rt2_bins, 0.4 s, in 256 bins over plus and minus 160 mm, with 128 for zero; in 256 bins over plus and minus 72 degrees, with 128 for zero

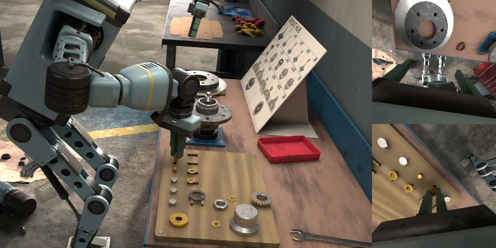R 375 -418 35, 0 -1 -100, -83 56 0, 10. L 420 227 208, -23 -27 -94, 5 -96 27, 110. Base. Camera 346 -1474 654, 4 89 -45, 100 -1 7

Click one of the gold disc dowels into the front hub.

0 130 130 145 128 128 131 255 128 128 128 128 128 128 0 128 128 128
